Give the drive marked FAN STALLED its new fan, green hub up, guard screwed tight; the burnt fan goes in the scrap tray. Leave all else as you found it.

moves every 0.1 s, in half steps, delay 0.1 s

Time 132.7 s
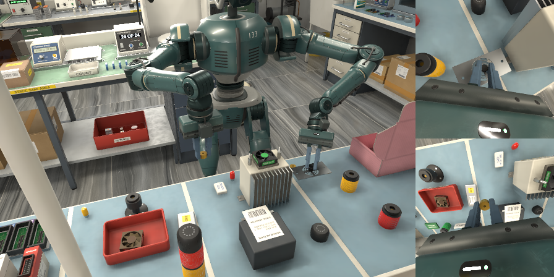C534 R488634429500600500594500535021e439594484 L575671455477575438406500535014e643609535

L480392503e502460497
L480392503e498456492
L478394502e497458489
L467406502e488464480
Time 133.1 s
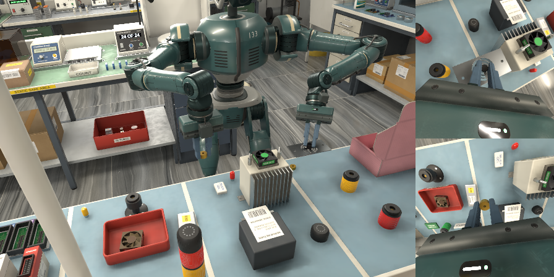C534 R488634429500600500594500535021e439594484 L571648456477575438406500535014e644600534

L455424502500498500500e478468465
L436452503e467478449
L416482506e455484438
L402502507e441496425
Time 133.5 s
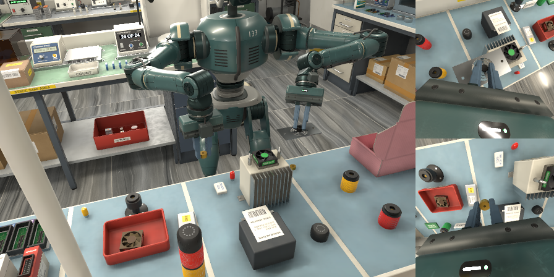C534 R488634429500600500594500535021e439593484 L560634456477575438406500534014e640593527

L396512506e427502422
L399514507
L411518507
R500496500 L434508504
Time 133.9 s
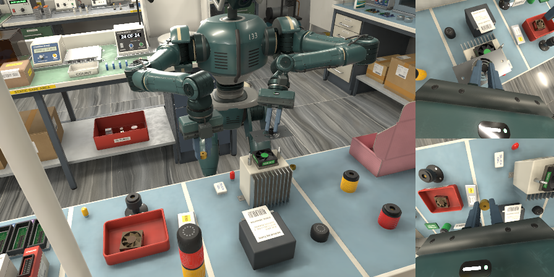C534 R488634429500600500594500535021e439595484 L538637458477575438406500534014e625593512

L460508502
L480504503
hold
hold
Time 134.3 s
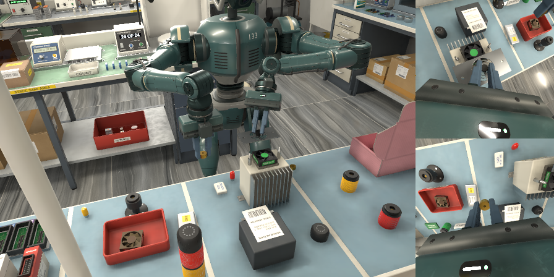C534 R488634429500600500594500535021e439594484 L530638458477575438406500534014e617594505

L500500500
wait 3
Re497492501 L504500489
L507500476
L511502460500498500500
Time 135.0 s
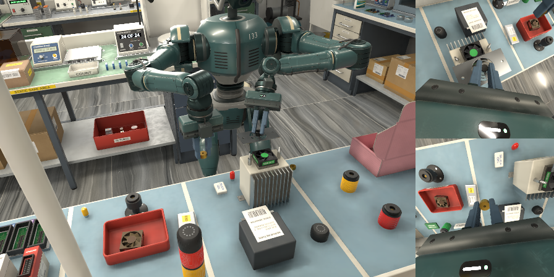C534 R488634429500600500594500535021e439594484 L530638458477575438406500534014e617593505

L513508448500498500500
L513506448
L510506458
L505510475
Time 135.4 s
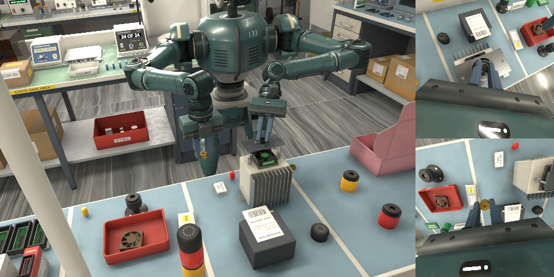C534 R488634429500600500594500535021e439594484 L533639448478575438406500533014e617594505

L501516489
L501518498
L500516500
L500512500
